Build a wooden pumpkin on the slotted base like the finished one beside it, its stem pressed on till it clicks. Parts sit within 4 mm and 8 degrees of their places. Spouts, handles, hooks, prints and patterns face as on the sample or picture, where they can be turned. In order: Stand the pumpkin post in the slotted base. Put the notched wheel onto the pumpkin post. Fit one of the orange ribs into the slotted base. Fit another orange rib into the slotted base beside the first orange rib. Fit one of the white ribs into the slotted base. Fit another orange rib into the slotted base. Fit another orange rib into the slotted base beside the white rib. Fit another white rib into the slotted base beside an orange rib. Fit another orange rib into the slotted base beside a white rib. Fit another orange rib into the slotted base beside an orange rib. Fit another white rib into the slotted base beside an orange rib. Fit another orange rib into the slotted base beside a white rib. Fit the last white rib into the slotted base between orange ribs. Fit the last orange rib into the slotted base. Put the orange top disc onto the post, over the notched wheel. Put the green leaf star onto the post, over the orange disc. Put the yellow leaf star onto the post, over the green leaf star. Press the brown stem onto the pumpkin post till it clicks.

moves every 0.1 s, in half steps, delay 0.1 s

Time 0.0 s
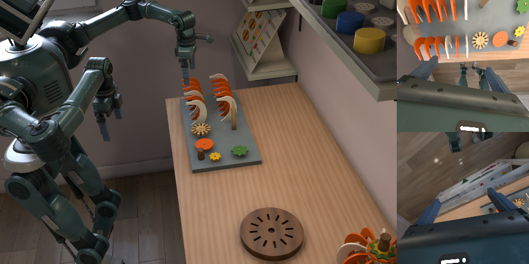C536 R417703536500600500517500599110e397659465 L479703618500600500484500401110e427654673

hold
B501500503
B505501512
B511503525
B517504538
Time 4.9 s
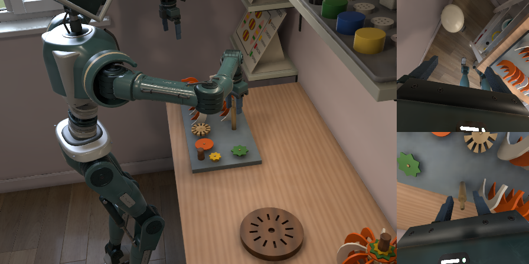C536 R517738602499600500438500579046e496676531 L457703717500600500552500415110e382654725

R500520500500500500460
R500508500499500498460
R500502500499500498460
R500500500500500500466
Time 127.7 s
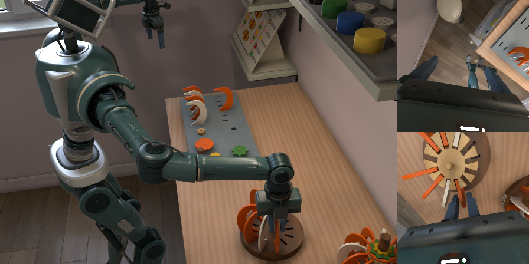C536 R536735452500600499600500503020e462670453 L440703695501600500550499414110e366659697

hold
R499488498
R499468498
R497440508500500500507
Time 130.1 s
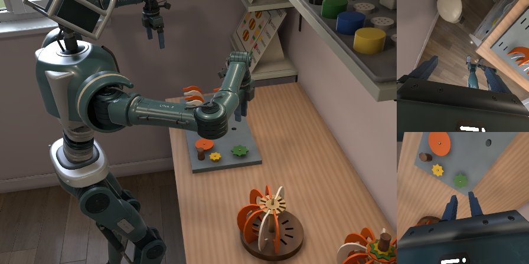C536 R521719567500600499555501584027e497670494 L440703695500600500550500414110e366659697

R483510626502456499500e522498611
R483512626502456499500e512496613
R484510626500458500500
R484510626500462500500
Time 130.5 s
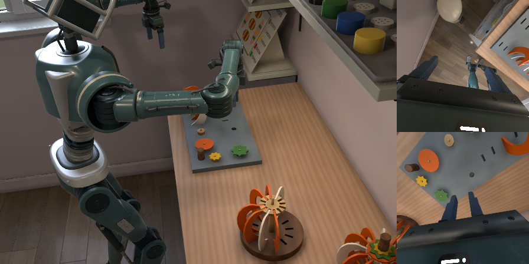C536 R517721598499600499522501598027e502670525 L440703695501600500550500414110e366659697

R483512626502464499500
R483512626502466499500
R484510626502468499500
R487510608502474499500
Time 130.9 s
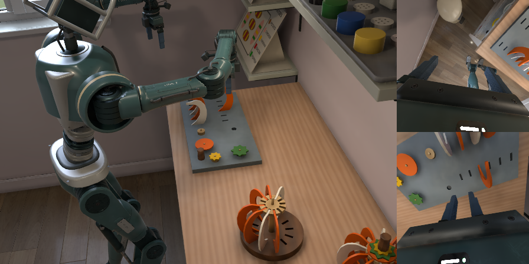C536 R513724624499600499496501600027e495671552 L440703695501600500550500414110e366659697

R492508579500482500500
R496504545
R500500518502498499500
R502500504
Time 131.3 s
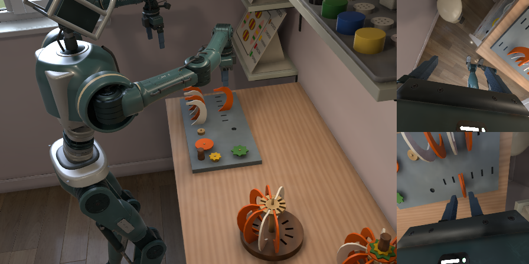C536 R511725636499600499488501599027e488671566 L440703695501600500550500414110e366659697

hold
hold
R503520501
R503540501501498497495
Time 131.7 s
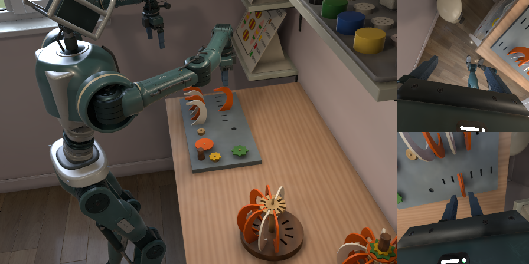C536 R511726636499600500488500599027e488671565 L440703695501600500550499414110e366659697

R502554499
R502552499
R500538500
R498520501500500500478
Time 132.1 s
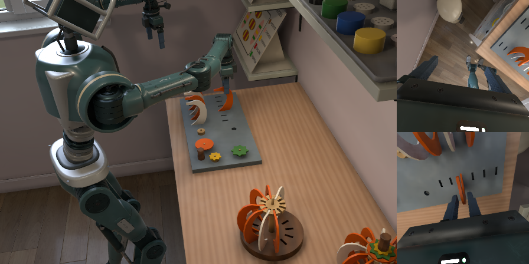C536 R512736636500600500487500599022e488676565 L440703695501600500550499414110e366659697

R500508500
hold
hold
R500498500
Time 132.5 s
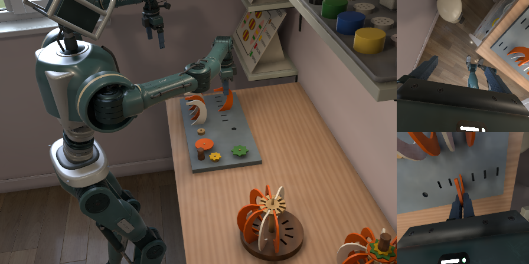C536 R512737636500600500487500599005e487677565 L440703695501600500550499414110e366659697

R500480500
R501456497
R503422489500504500500
R504402473500506500500
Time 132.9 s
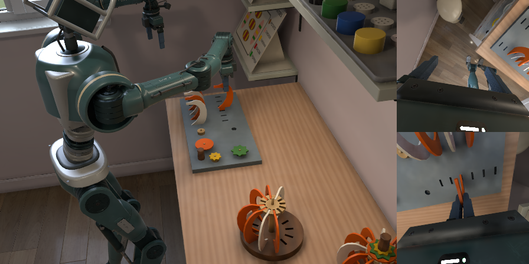C536 R512731636500600500487500599005e488675565 L440703695501600500550499414110e366659697

R511408440501510502500
R518430409501514502500
R523448389499518503500
R522460382498518501500
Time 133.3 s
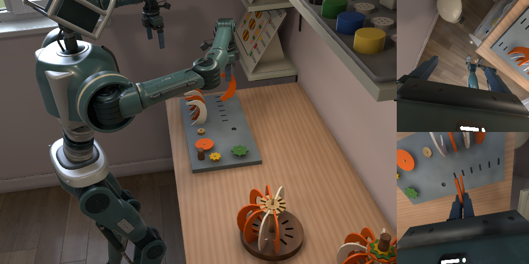C536 R515714622500600501496499600005e495666552 L440703695501600500550499414110e366659697

R523468380498520501500
R524474377498520501500
R525480374499522503500
R525482376501522502500
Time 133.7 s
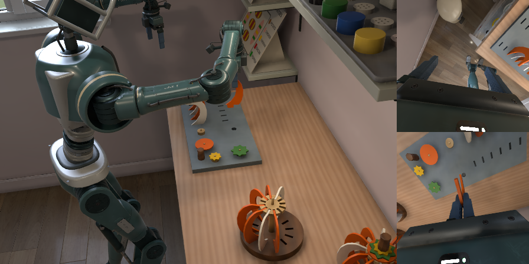C536 R520707596500600500510500600005e501664528 L440703695501600500550499414110e366659697

R525484376500524500500
R524484377498524501500
R524486377498524501500
R524488377498524501500
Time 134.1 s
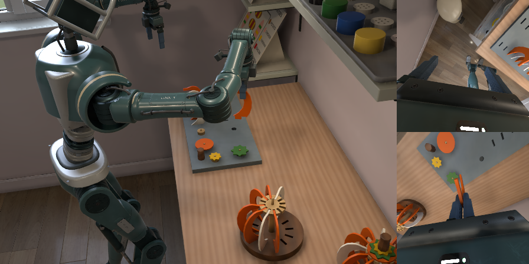C536 R526703567500600500529500596005e499664499 L440703695501600500550499414110e366659697

R523490375500524500500
R523490375500524500500
R525492376500524500500
R525492376498526501500
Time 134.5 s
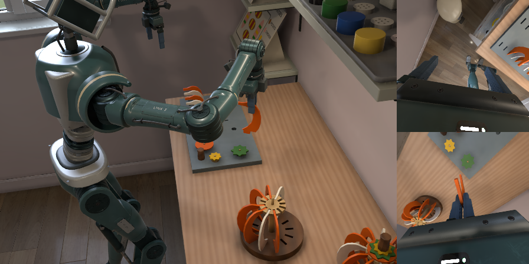C536 R531701541500600501546499589005e491665480 L440703695501600500550499414110e366659697

R524494377498526501500
R524494377500524500500
R525496374500524500500
R525498374498524501500
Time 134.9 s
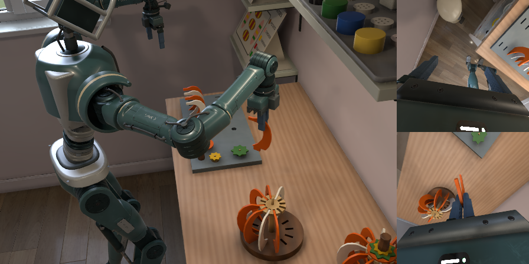C536 R536699514500600501561499579005e482667468 L440703695501600500550499414110e366659697

R524498377498522501500
R524498377499522498500
R523500375499522498500
R523500375499520498500
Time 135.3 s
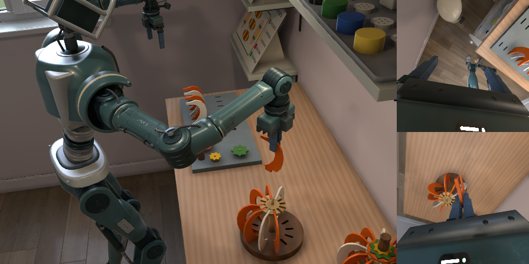C536 R541699491500600501572500569005e476667463 L440703695501600500550499414110e366659697

R524502377498518501500
R524504377498518501500
R524506377497518499500
R522514382499514498500e515490515
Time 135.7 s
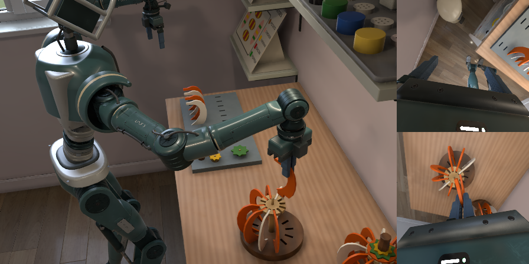C536 R546700462500600501582500557005e475667462 L440703695501600500550499414110e366659697

R518546414499510498500e512496510
R513580448497506499500
R509606477
R503612494
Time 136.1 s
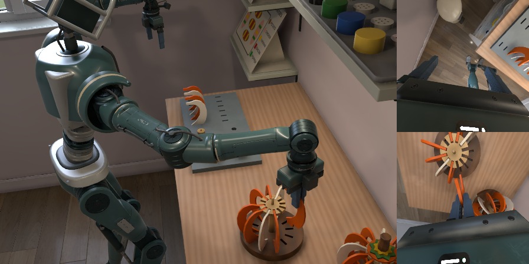C536 R549715449499600500585501553005e476669463 L440703695501600500550499414110e366659697

R500592500
R500562500
R500530500
hold
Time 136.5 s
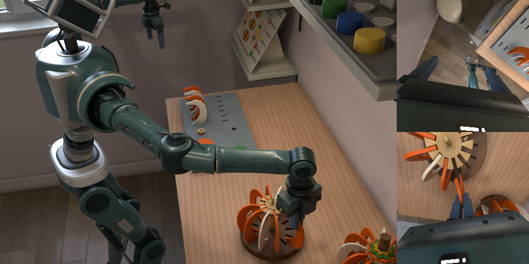C536 R549729449500600500585500553005e475671462 L440703695501600500550499414110e366659697

hold
hold
R494500514
R485502528
R484504529
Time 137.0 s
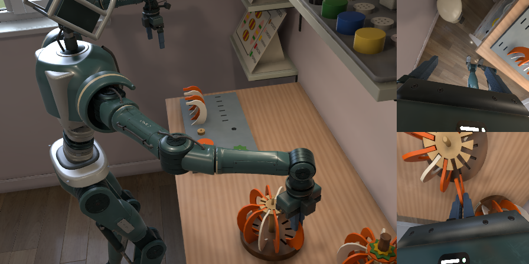C536 R548729450500600500585500553005e475671461 L440703695501600500550499414110e366659697

R486506521
R493508513
R497510506
R499512503
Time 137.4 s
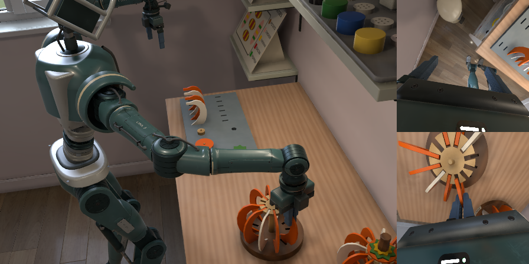C536 R546731455500600500585500553005e471671458 L440703695501600500550499414110e366659697

R500514500
R500514500
R500512500
R500510500
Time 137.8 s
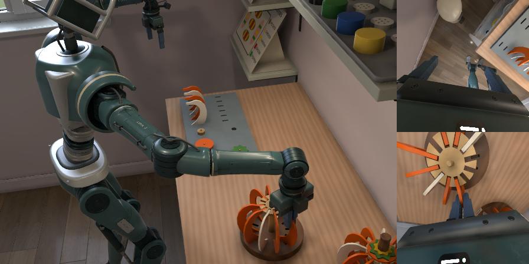C536 R545733455500600500585500553005e471671459 L440703695501600500550499414110e366659697

R500508500
hold
hold
hold
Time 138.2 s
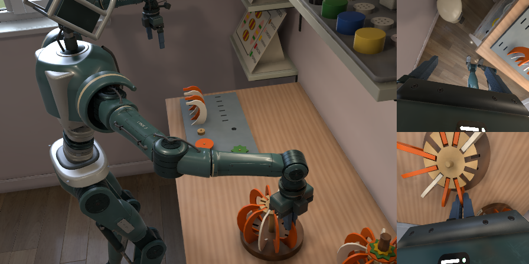C536 R545735455500600500585500553005e471672459 L440703695501600500550499414110e366659697

R500500500500500500515
hold
hold
hold
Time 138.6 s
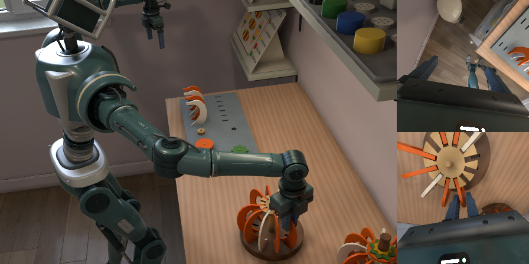C536 R545735455500600500585500553020e471672459 L440703695501600500550499414110e366659697

R500490500
R500468500
R495440512500500500507
R489414531
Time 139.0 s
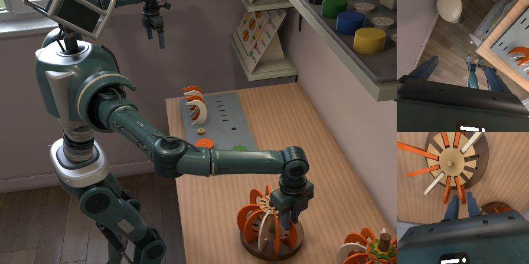C536 R545731455500600500585500553020e471671458 L440703695501600500550500414110e366659697

R479414559
R468436589
R459462612500506500500
R455476621502518499500
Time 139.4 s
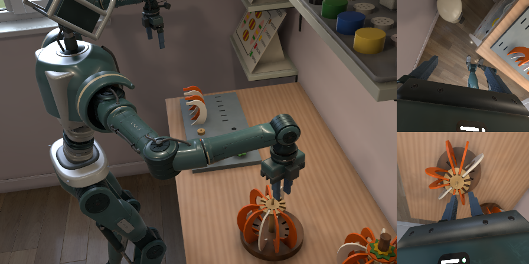C536 R539714472500600499585500552027e467669455 L440703695500600500550500414110e366659697

R453486622503528501500
R453494622503536501500
R456500622501542502500
R454502623501546502500
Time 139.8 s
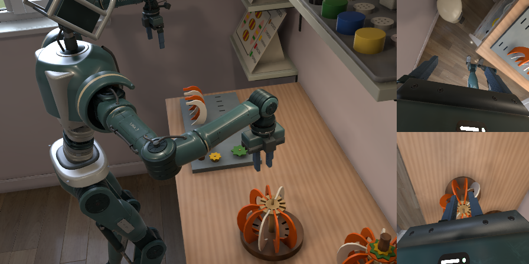C536 R530712494501600500594499534027e466669455 L440703695500600500550500414110e366659697

R454504623503550501500
R455506621503552501500e541496531 Le499500498
R457506620501554502500
R457506620501556502500
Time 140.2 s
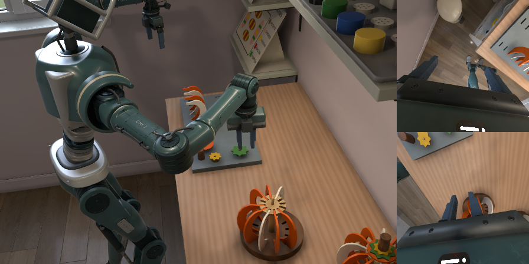C536 R519713523501600499600499493027e476669463 L440703695501600500550500414110e366659697

R454510619503558501500
R456512618502558499500
R456512618500560500500
R456512618501560502500
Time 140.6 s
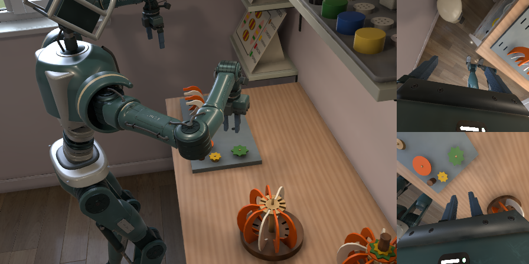C536 R510715547501600499588499453027e489669477 L440703695501600500550500414110e366659697

R455514616501558502500e552498595
R455514616502556499500e547494598
R457514617502556499500
R456514618501554502500
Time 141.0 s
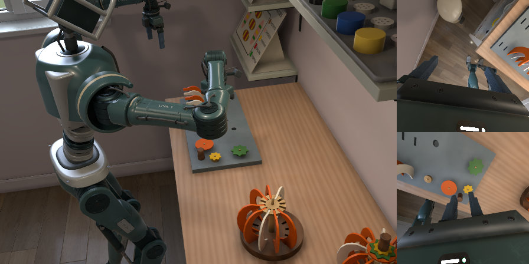C536 R501718569501600499566499425027e497669492 L440703695501600500550500414110e366659697

R456516618501552502500
R456518618502550499500
R455518616502546499500
R455518616500542500500
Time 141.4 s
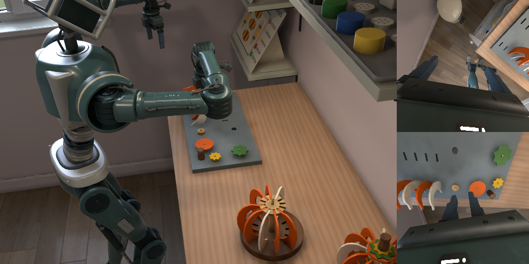C536 R492722594500600499534499406027e502670517 L440703695500600500550500414110e366659697

R461516602500534500500
R471512574502522499500
R484508542503512501500
R493504517
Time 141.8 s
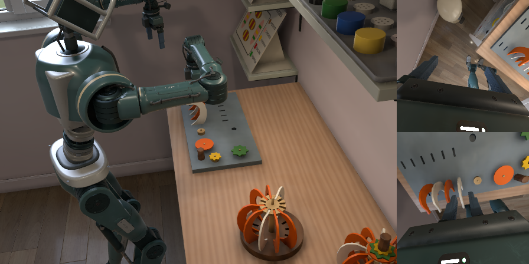C536 R484724613500600499514499401027e500672539 L440703695501600500550499414110e366659697

hold
hold
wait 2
R502520499
R501540497499500498495
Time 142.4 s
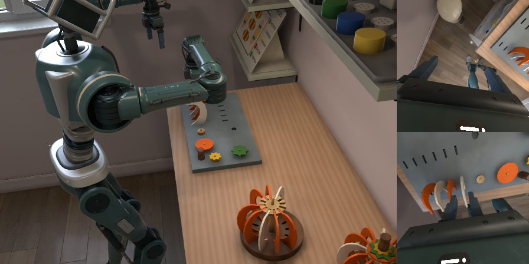C536 R484725614499600500512500401027e499672541 L440703695501600500550499414110e366659697

R501552497
R500550500
R500536500
R500520500500500500478
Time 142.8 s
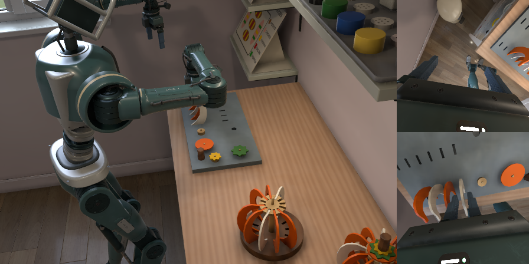C536 R484734614500600499512499401022e499677541 L440703695501600500550499414110e366659697

R500508500
hold
hold
R500496500
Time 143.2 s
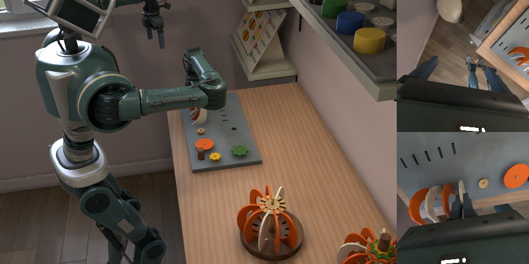C536 R484737614500600499512499401005e499678541 L440703695501600500550499414110e366659697

R500480500
R501458497
R509432482501502502500
R518416461501504502500
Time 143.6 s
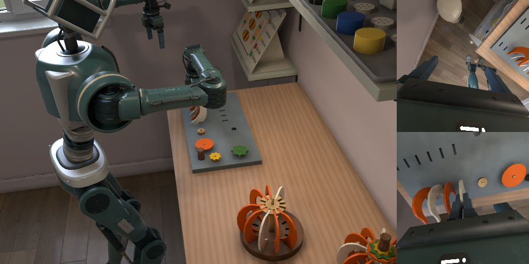C536 R484733613500600499512499401005e499676541 L440703695501600500550499414110e366659697

R532420431500506500500
R539438407500508500500e512466406
R546450394500510500500e506472391
R547454392498510501500
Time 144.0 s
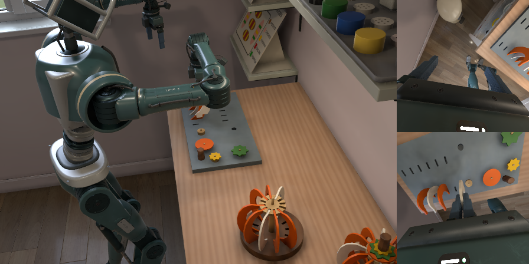C536 R491716598500600500507500400005e502667521 L440703695501600500550499414110e366659697

R547456392498512501500
R548456394498512501500
R549458391500512500500
R549460391500512500500
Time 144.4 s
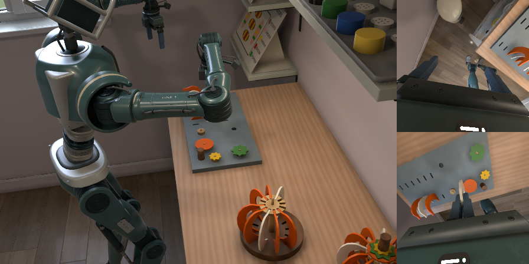C536 R500707578500600500500500400005e500665504 L440703695501600500550499414110e366659697

R549462391500514500500
R549464391498514501500
R550466388498514501500
R550466388500514500500
